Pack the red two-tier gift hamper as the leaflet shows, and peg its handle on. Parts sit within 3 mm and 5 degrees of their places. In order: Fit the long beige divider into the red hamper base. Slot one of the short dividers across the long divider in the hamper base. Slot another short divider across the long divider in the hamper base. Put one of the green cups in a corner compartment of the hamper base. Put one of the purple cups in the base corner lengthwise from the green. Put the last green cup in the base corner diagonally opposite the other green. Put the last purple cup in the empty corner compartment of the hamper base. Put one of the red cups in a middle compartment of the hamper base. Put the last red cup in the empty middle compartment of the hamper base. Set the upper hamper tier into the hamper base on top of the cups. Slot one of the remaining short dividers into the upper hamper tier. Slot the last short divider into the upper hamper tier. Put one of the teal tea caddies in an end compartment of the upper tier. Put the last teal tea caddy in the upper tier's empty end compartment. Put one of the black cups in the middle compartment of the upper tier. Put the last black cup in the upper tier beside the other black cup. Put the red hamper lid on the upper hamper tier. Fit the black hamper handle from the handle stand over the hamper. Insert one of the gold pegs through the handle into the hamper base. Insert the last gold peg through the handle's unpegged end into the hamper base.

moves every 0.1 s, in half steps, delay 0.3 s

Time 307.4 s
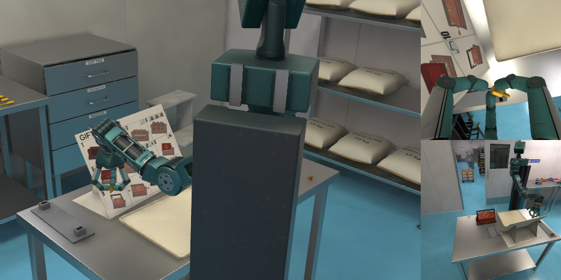C524 R431711618500600500503500400014t500486635i514508636m486508636e483669562

B500500430
B500500435
B500500443
B500500454
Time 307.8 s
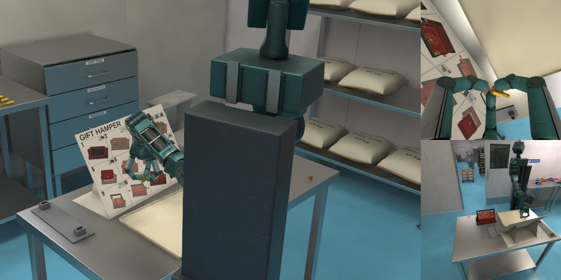C524 R453711634500600500485500401014t500486635i514508636m486508636e495669571

B500500466
R498500499 B500500481
B502500494
R496500499 B507500501
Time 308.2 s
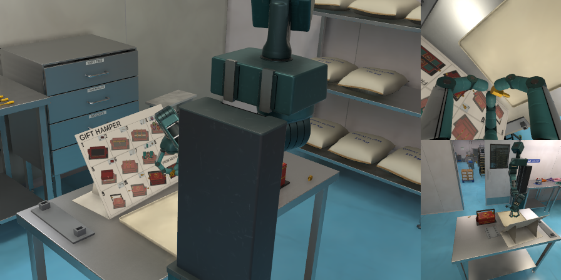C524 R479711647500600500466500406014t500486635i514508636m486508636e507669576

B516500501
B526500500
B535500499
B542500498
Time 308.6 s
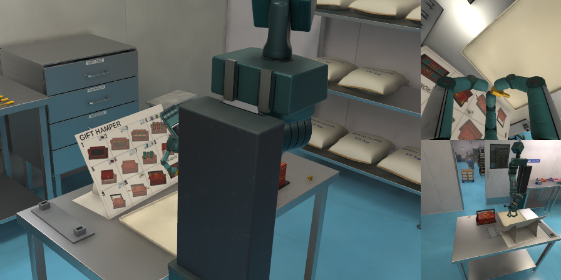C524 R482711649500600500464500407014t500486635i514508636m486508636e510669578

B549500497
B555500497
B560500497
B564500497
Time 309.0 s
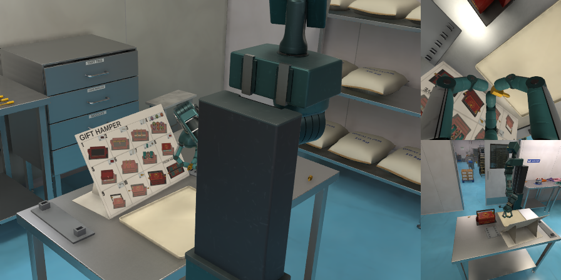C524 R494711661500600500464500407014t500486635i514508636m486508636e520669588

B567500497
B567500497
B568500497
B567500497
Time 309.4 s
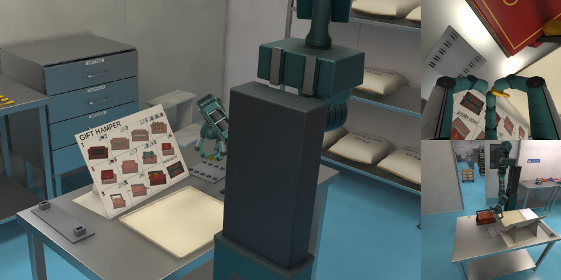C524 R514711682500600500463500407014t500486635i514508636m486508636e538669608

B565500497
B561500497
B557500497
B551500497
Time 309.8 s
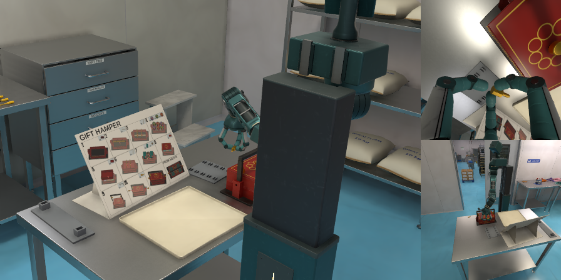C524 R536711704500600500462500407014t500486635i514508636m486508636e560669630

B544500498
B537500498
B528500499
B520500499
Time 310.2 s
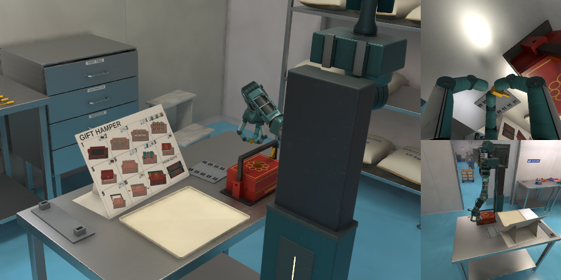C524 R554711722500600500462500408014t500486635i514508636m486508636e578669649

B511500500
hold
hold
hold
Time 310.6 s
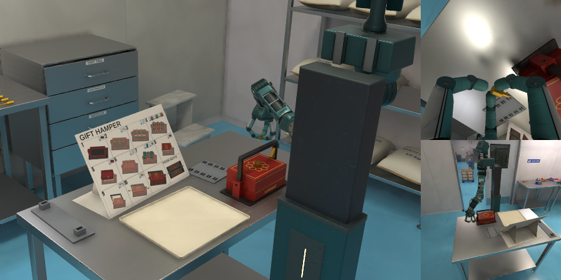C524 R562711730499600500461499408014t500486635i514508636m486508636e587669658

hold
hold
hold
hold
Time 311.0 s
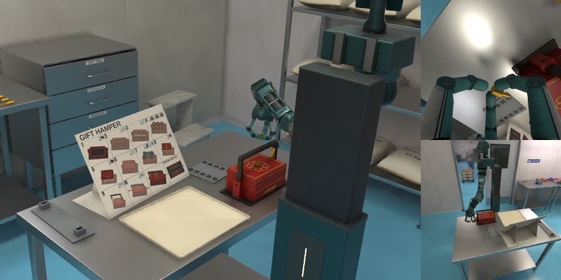C524 R562711730500600500461500408014t500486635i514508636m486508636e588669659

hold
R515506488499510502500
R534516474495520505500
R555532458492528508500
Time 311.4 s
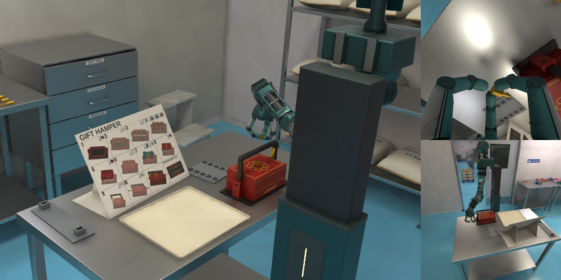C524 R562711730500600500461500408014t500486635i514508636m486508636e588669659

R568542446492534510500
R566546439492534510500
R554546438494528508500
R537542446495518505500
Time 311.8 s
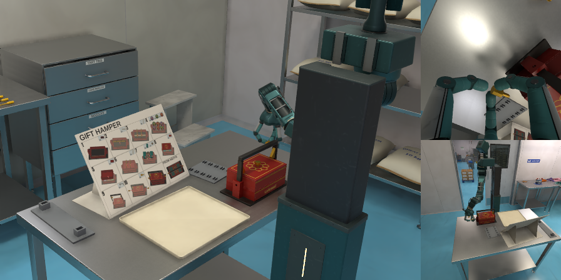C524 R571716723494600497446494416014t500486635i514508636m486508636e592675655

R523534456497512503500
R507524471
R495516483498502501500
hold
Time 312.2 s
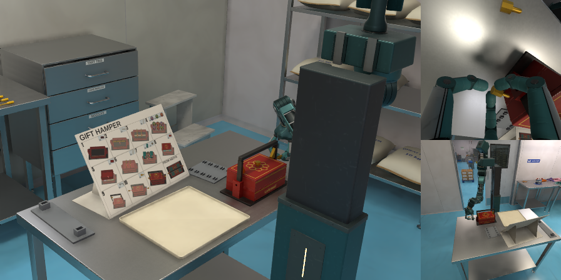C524 R581725711487599495432488427014t500486635i514508636m486508636e602686645

R498502499
hold
hold
hold
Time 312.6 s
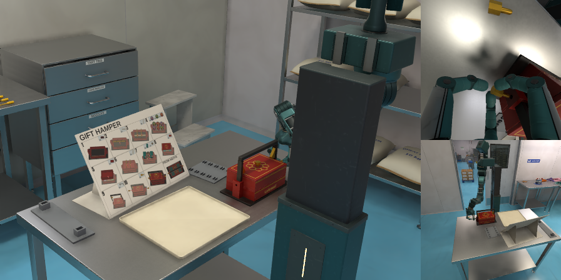C524 R581728707487599494431487429014t500486635i514508636m486508636e603689641

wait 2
R495500497502498499500
R493500496502496499500
R492500494
R494498493
R494498493501500498500
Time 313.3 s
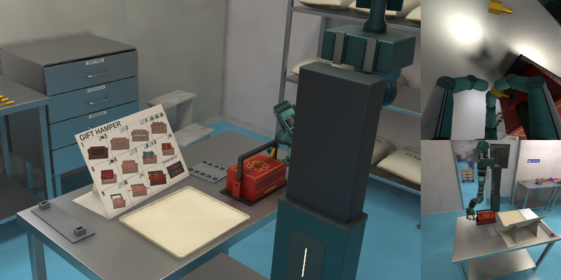C524 R581728708487599494431487429014t500486635i514508636m486508636e603689641

R494500493
hold
hold
hold
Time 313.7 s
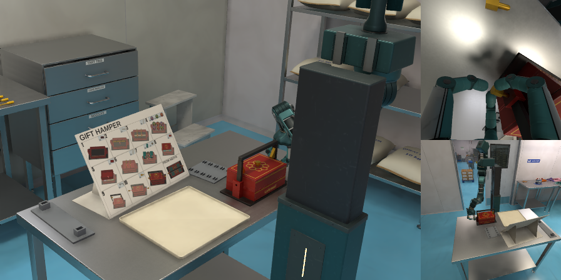C524 R579728706488599495432488427014t500486635i514508636m486508636e602689640

hold
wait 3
R497498497496502501500
R495500495490504503500m503498498
R494500493489504505500t500499501i498499499m502499499
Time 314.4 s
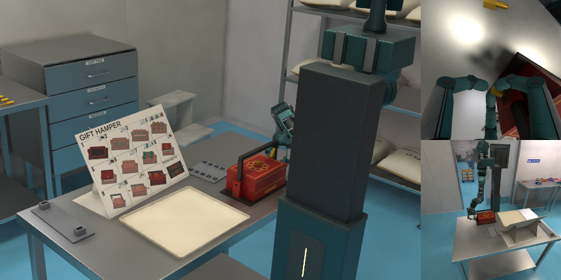C524 R579728706488599495432489427014t500486635i514508636m486508636e602689640

R494500493491502506500
R494502493492500508500
R497502495493500506500t500499500m502499499
R497500495495500503500t500499500
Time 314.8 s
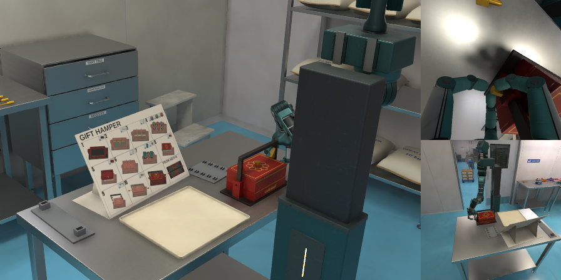C524 R577728704485598490431482430014t500485635i514508636m486508636e601688641

R497500497497500503500
R498500499i499499499m501499499
hold
Rt500499501i499500500m501500500
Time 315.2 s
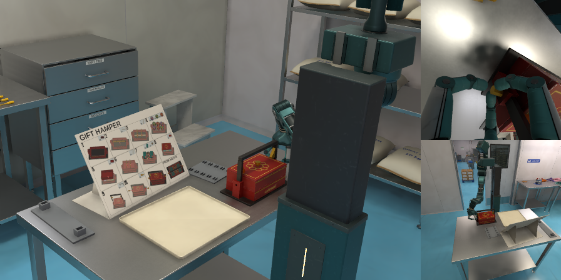C524 R576728703481597485432476431015t500484635i514508636m486508636e602688642

Rt500498501i501501500m499501500
Rt500497501i502501501m498501501
Ri502501500m498501500
Ri502501500
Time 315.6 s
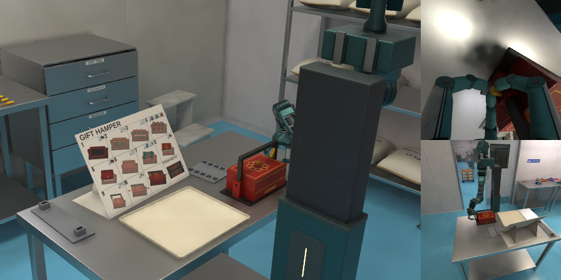C524 R576728703481597485432476431016t500484636i514508636m486508636e602688642

hold
hold
R511500511t500497500i502501500m498501500
R529498521502498499500
R554492516506488498500t500498500
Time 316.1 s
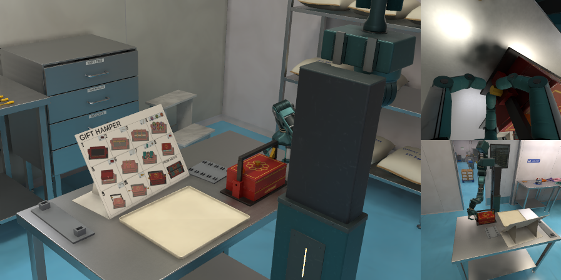C524 R576728703481597485432476431021t500481636i517510636m484509636e602688642

R578490504512476497500
R595494491516466491500
R596500480518460489500
R585512479515460488500
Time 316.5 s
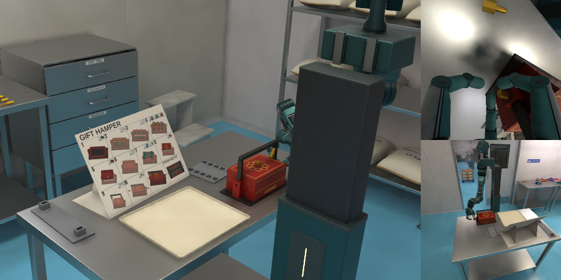C524 R583728706482597486435478428025t500479636i518511636m482510636e605688643

R568526482511466487500
R546534488505476488500
R529534492502486493500
R514528496501494496500
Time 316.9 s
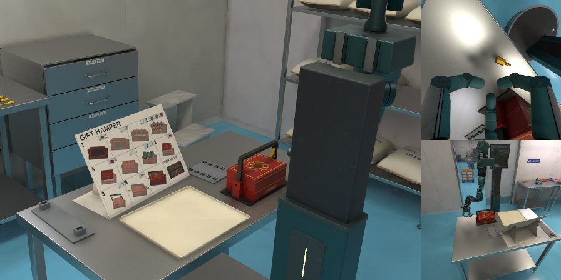C524 R603728703492600494456491410026t500479636i518511636m482510636e614695632

R504520499501498498500
R499510498
hold
hold
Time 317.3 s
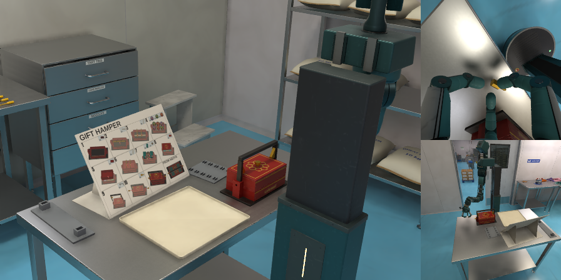C524 R611735701499600496468496405026t500479636i518511636m482510636e617697625

hold
hold
R498510501500504500500
R496518499500508500500
R498518499
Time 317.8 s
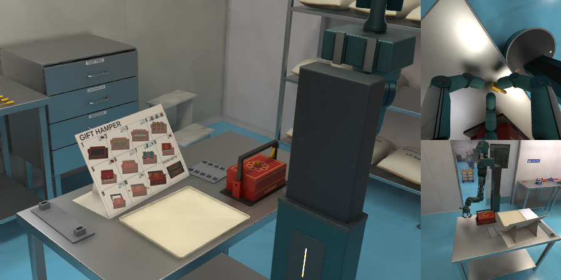C524 R611736701499600497468497405026t500479636i518511636m482510636e617698624

R500512500
R500506500
hold
hold
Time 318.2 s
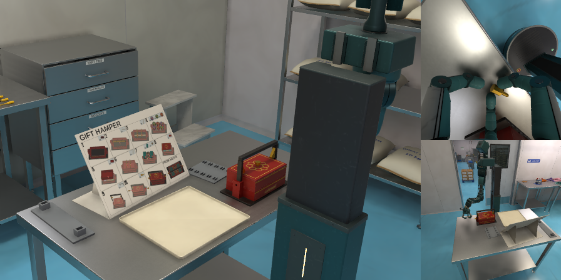C524 R610739701499600497465497406026t500479636i518511636m482510636e617698624

Rt500504500i498499500m502499500
Rt500506500i496498500m504498500
hold
Rt500500499i499499500m501500500
Rt500502499i496498498m503498498
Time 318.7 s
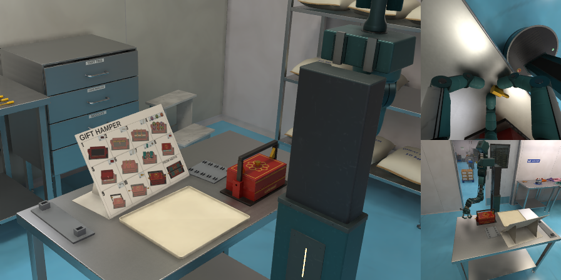C524 R610740701499600497465497406025t500479636i518511636m482510636e617698623

Rt500502498i496498497m504498497
hold
Rt500502499i497498498m504498498
hold
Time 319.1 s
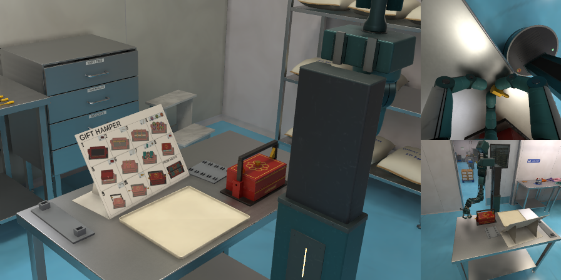C524 R610740701499600497465497406018t500483636i515509637m485509636e617698623

hold
R500488500
R496476501501502502500
R483460513502510508500
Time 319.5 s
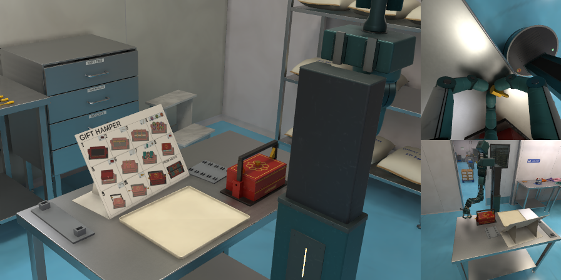C524 R610740701499600497465497406014t500486634i514508635m486508635e617698623

R467448525502520516500
R450436536503532526500
R435428544503540532500
R426424549502544537500
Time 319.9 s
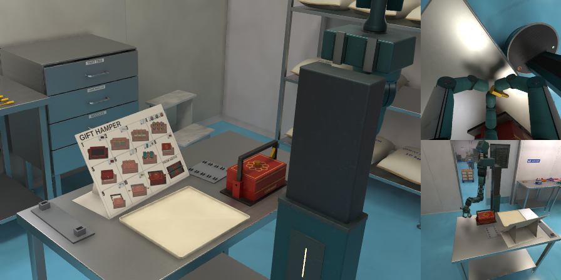C524 R608735702496600498462496408014t500487634i514508635m486508635e616697626

R421426546500546537500
R416428543496548538500
R415432539494548539500
R412438536492546539500
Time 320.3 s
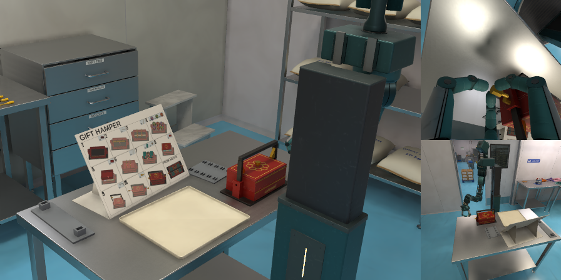C524 R594720711473596504439487422014t500487634i514508635m486508635e613692638

R409444531490546540500
R409452523490544538500
R409460516487544537500
R409468508485542535500
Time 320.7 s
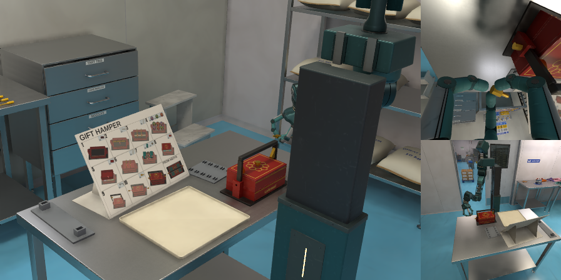C524 R577706720453587514424467445014t500487634i514508635m486508635e606684650

R407476500484540533500
R409484493483540529500
R411488487481540528500
R414494480478540527500
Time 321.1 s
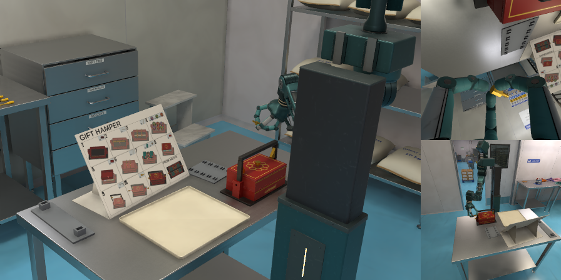C524 R556696725436573525423441476014t500487634i514508635m486508635e599679654

R417500475476538525500
R421504469473538524500
R426508464471538522500
R431510459470540520500
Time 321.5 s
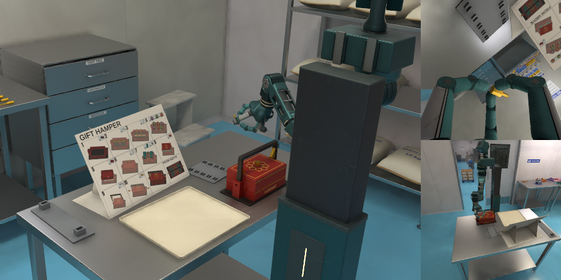C524 R534692722431561538438423511014t500487634i514508635m486508635e591676653

R436512455467540517500
R443516451467540515500
R451518447466540513500
R457520441463540510500
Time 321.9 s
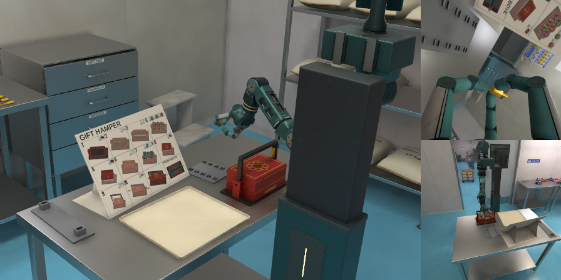C524 R517693715433559546459420544014t500487634i514508635m486508635e584675650

R462520438463542508500
R470522434464542506500
R478526427464542504500
R486524425465542499500
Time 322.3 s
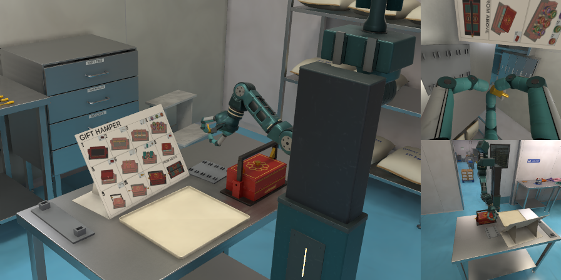C524 R505698703442565549485433572014t500487634i514508635m486508635e578675645

R495524421465542495500
R506528415465542493500
R515530411464542489500
R526530406465542485500
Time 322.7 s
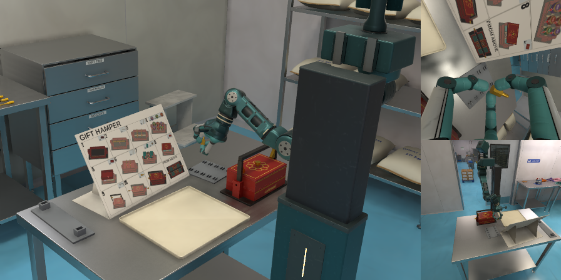C524 R500703687456577546513455588014t500487634i514508635m486508635e575677638

R536534403466542480500
R547538405467540478500
R553540413469536477500
R558544431473530476500
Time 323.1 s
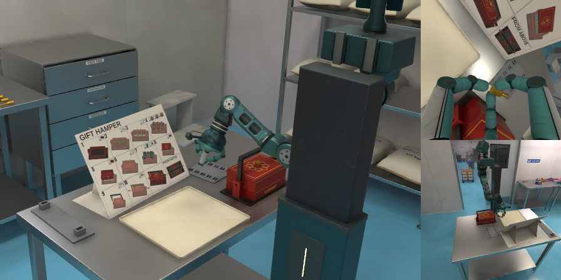C524 R504710667477591535539476589014t500487634i514508635m486508635e575681631

R558546453480524479500
R551542482486516487500
R540536504492508494500
R528526513
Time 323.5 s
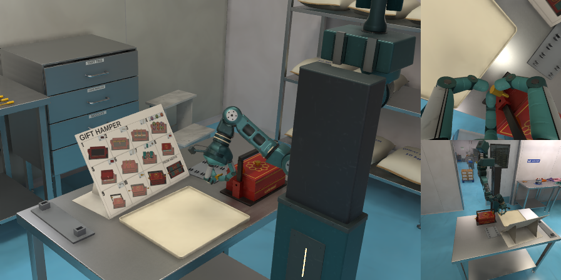C524 R515719648500599516559487579014t500487634i514508635m486508635e579686624

R516516512499500498500
hold
R501502502
hold
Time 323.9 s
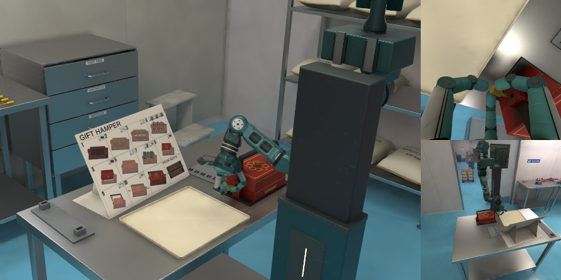C524 R524727646508599509565488575014t500487634i514508635m486508635e585690623

hold
hold
hold
hold
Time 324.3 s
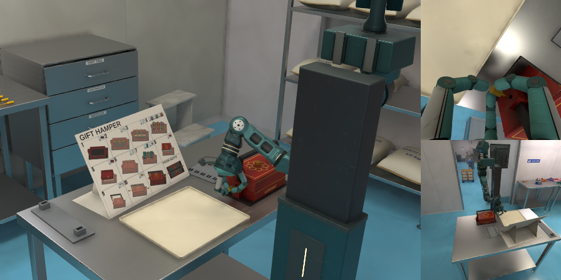C524 R526728647508599509564488575014t500487634i514508635m486508635e586690623

R501500504500498500500
R504500507
R506500507
R506500507
R506500507
R505498505
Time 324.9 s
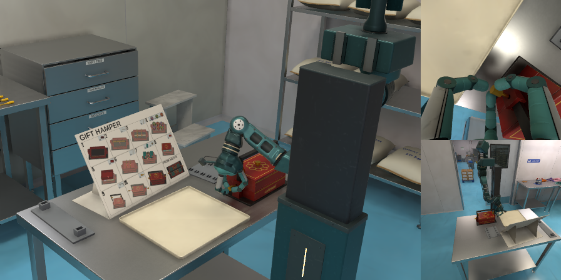C524 R526728648508599509564488576014t500487634i514508635m486508635e586690623

R503498503
hold
hold
hold
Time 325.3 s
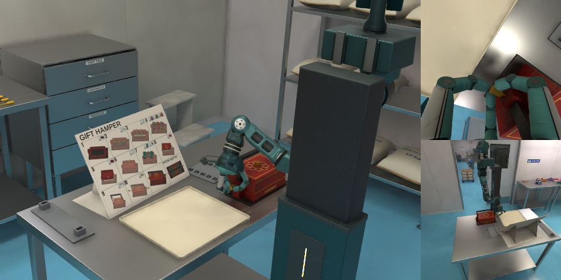C524 R527728649508599509564488576014t500487634i514508635m486508635e586690624

hold
R503502503503498497500t500499501m502499499
R506502507507498494500i498499499
R506500507508500492500m501499500
R506500507508500492500i499499500
R506502507509500494500t500499500
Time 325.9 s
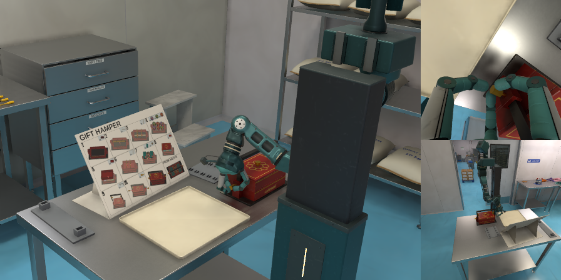C524 R527728650508599510564487576014t500487634i514508635m486508635e586690624

R505502505507500496500t500499501i499499501m501500501
R505500505503500497500
R503500505501500498500
hold
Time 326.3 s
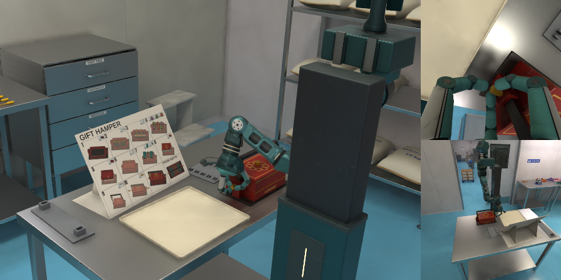C524 R529728651514598516562478575015t500486635i514508636m486508636e585690623

Rt500497500i501501499m499501499
Rt500496500i502501499m498501499
Rm498501499
Ri502501500m498501500
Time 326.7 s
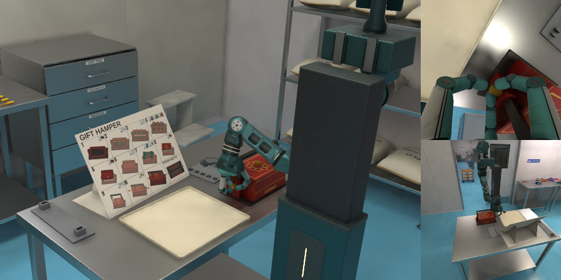C524 R530728652516597518562476575016t500485636i514508637m486508637e585690623

hold
R502500499
hold
Rm499501500
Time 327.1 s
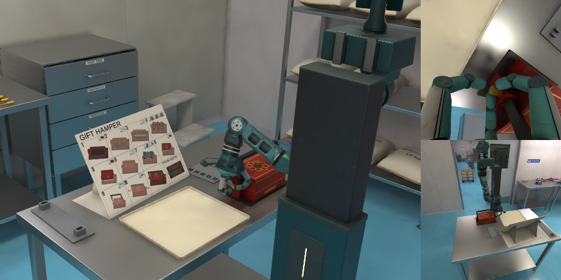C524 R530728652516597518562476575021t500481636i516509636m484509636e585690623

hold
R498500499t500497500i502501500m496502500
R489496489501502502500t500492500i507504500m490506500
R480486479503504505500t500487501i512507501m486508501
R478454481510516516500t500489502m490506502
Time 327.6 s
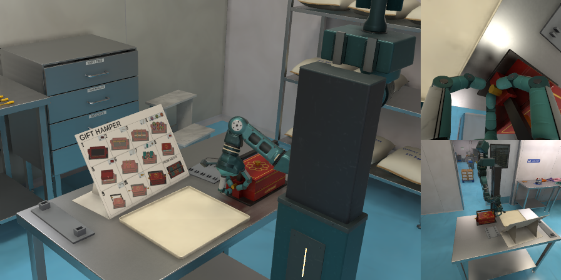C524 R530728652516597518562476575022t500481636i517510636m483510636e585690623

R483418492518532528500m495503501
R490394503520540536500m499500501
R494386510517544541500
R499384519509546541500
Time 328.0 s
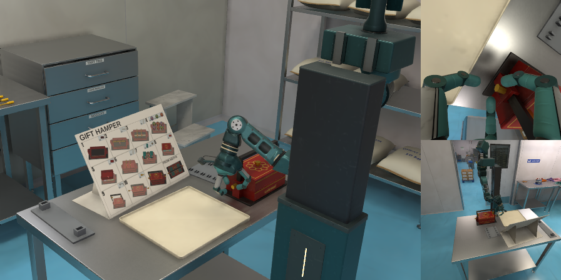C524 R526724649512597521567477570046t500469637i526515637m472516637e585690621

R502386531498546540500
R510402551487546537500
R519422571480546534500
R526452580480542526500
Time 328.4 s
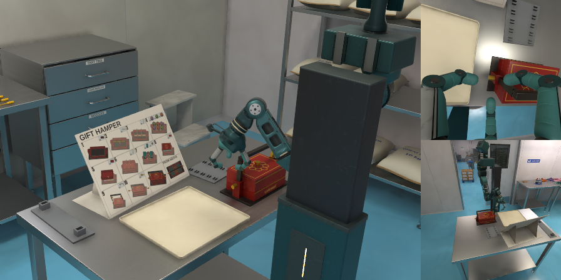C524 R524699651492594532591494542051t500467638i529517637m471517638e586691620

R527478578483538515500
R521494563485530504500
R514498544485522498500
R510500528488516495500
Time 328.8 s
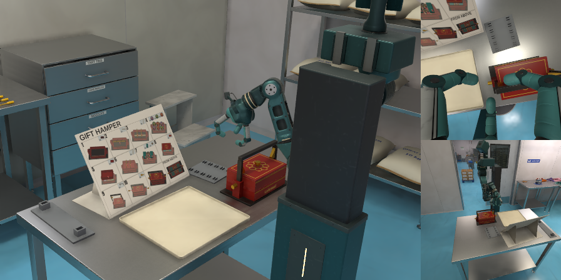C524 R526682663478594527597519512050t500467638i529517637m471517638e585687630

R507500519493510496500
hold
hold
R502500499500500500500
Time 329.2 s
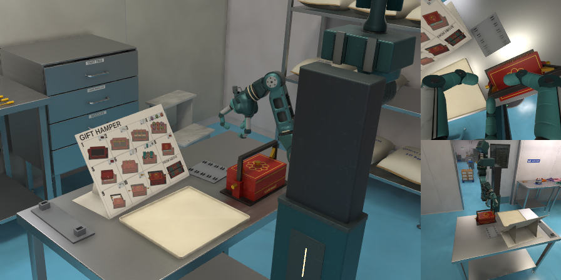C524 R531681676481596518597521487050t500467638i529517637m471517638e585684637

R500500500
hold
hold
hold
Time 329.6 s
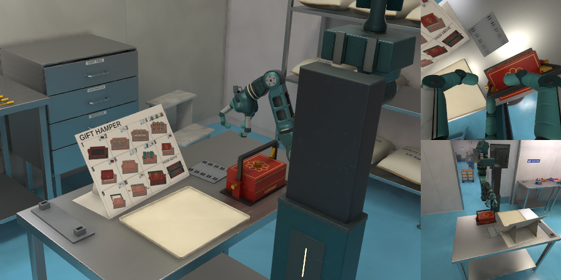C524 R532681677482597517597520485050t500467638i529517637m471517638e585683638

hold
hold
hold
hold
